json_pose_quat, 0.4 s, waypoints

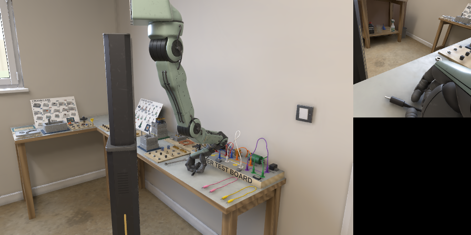R 278 274 -9, -23 -35 -91, -84 55 0, 5, tips 22 39 129, 24 74 131, 8 52 89, -14 48 80. Base. Camera -58 -1091 671, 16 96 -23, 99 -16 0
{"arm": {"position": [0.278, 0.274, -0.009], "rotation": [0.191, 0.465, -0.858, 0.102], "gripper": 0.005, "thumb": [0.022, 0.039, 0.129], "index": [0.024, 0.074, 0.131], "middle": [0.008, 0.052, 0.089], "ring": [-0.014, 0.048, 0.080]}, "base": [0.000, 0.000, 0.000]}

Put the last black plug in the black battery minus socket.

{"arm": {"position": [0.278, 0.275, -0.014], "rotation": [0.189, 0.465, -0.859, 0.102], "gripper": 0.004, "index": [0.024, 0.073, 0.130]}}
